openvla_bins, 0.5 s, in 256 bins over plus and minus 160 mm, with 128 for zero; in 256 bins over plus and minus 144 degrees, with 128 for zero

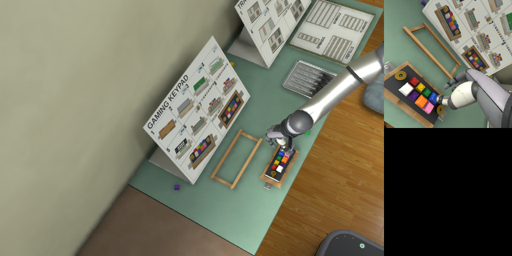R 291 64 1403, 28 61 74, -77 -33 55, 10, tips 13 23 105, 13 55 105, 6 37 62, -8 34 56. Base. Camera 1312, -10 -52 -85

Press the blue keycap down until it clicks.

129 134 137 128 128 128 31 128 128 128 128 128 128 128 128 128 128 128 128 128 128 128
